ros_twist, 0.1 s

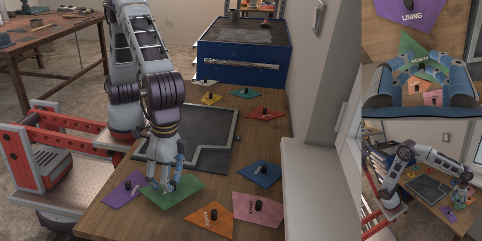R 658 -472 853, 0 0 -100, 16 99 0, 29, tips 18 -23 147, 18 23 147, -18 14 145, -18 -14 145. Base. Camera 838 -994 1352, -23 83 -50, 97 26 0

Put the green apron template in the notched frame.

twist: {linear: {x: 0.000, y: 0.000, z: 0.000}, angular: {x: 0.00, y: 0.00, z: 0.00}}
gripper: {position: 0.029}
thumb: {thumb_x: 0.000, thumb_y: 0.000, thumb_z: 0.000}
index: {index_x: 0.000, index_y: 0.000, index_z: 0.000}
middle: {middle_x: 0.000, middle_y: 0.000, middle_z: 0.000}
ring: {ring_x: 0.000, ring_y: 0.000, ring_z: 0.000}
cmd_vel: {linear: {x: 0.000, y: 0.000}, angular: {z: 0.00}}
